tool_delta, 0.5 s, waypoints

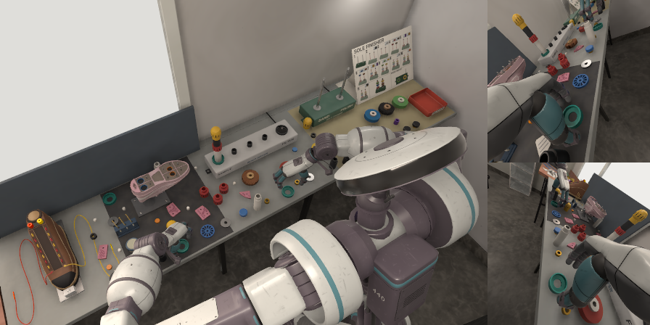R 217 1324 839, 0 100 0, -100 0 -8, 72, tips 21 12 153, 33 104 155, 9 105 154. L -243 1371 572, 0 100 1, -37 1 -93, 72, tips 21 -12 153, 34 -104 155, 9 -105 154. Base. Camera 1403, 1 81 58, 100 -1 0

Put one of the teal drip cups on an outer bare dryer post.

R500500500500500500501t500499500i500500500m500500500 L500500512500500500499t500499500i500501500m500501500 B500500500
